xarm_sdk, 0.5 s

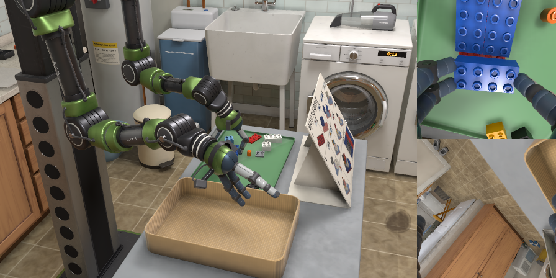R 676 -381 1058, 72 1 -69, -59 53 -60, 126, tips 0 -75 146, 12 74 147, -12 74 147. L 461 101 863, 0 1 -100, 97 23 0, 57, tips 0 37 145, 12 -38 146, -12 -38 146. Base. Camera 871 -1201 1676, -30 82 -49, 94 33 -3
right.set_servo_cartesian([675.8, -381.4, 1058.2, -139.0, 23.1, -113.2])
right.set_gripper_position(850)
right.move_thumb(0.0, -74.9, 145.6)
right.move_index(11.5, 73.7, 146.7)
right.move_middle(-11.5, 73.7, 146.7)
left.set_servo_cartesian([460.8, 101.0, 863.0, -179.9, -0.5, 103.2])
left.set_gripper_position(386)
left.move_thumb(0.0, 36.5, 144.8)
left.move_index(11.5, -37.9, 146.2)
left.move_middle(-11.5, -37.8, 146.3)
base.move(0.0, 0.0, 0.0)

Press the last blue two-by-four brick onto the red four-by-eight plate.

right.set_servo_cartesian([676.3, -381.5, 1057.9, -139.0, 23.1, -113.2])
right.move_thumb(0.0, -74.8, 145.6)
right.move_index(11.5, 73.6, 146.8)
right.move_middle(-11.5, 73.6, 146.8)
left.set_servo_cartesian([456.2, 97.0, 858.7, -179.4, 0.0, 100.6])
left.set_gripper_position(288)
left.move_thumb(0.0, 8.9, 136.9)
left.move_index(11.5, -14.8, 141.2)
left.move_middle(-11.5, -14.7, 141.3)
base.move(0.2, 0.1, 0.0)
